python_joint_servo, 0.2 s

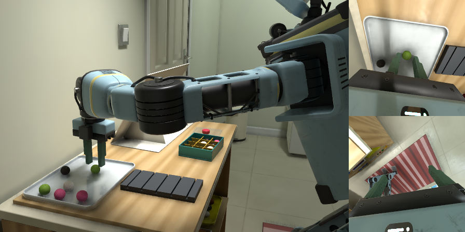R joints 148 83 -102 112 -81 105 -150, 402 -459 215, -1 -1 -100, 0 -100 1, 110. L joints 103 65 -78 83 84 -88 -57, 531 479 54, 0 0 -100, -97 -26 0, 33. Torso joints 385. Base. Camera -160 991 423, 60 -75 -27, -78 -63 2
right.servo_j([2.579, 1.455, -1.786, 1.958, -1.407, 1.825, -2.625])
right.gripper.move(0.110)
left.servo_j([1.799, 1.138, -1.353, 1.452, 1.460, -1.533, -1.002])
left.gripper.move(0.033)
torso.move(0.385)
base.move(0.000, 0.000, 0.000)

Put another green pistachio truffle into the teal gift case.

left.servo_j([1.780, 1.135, -1.355, 1.447, 1.454, -1.512, -1.004])
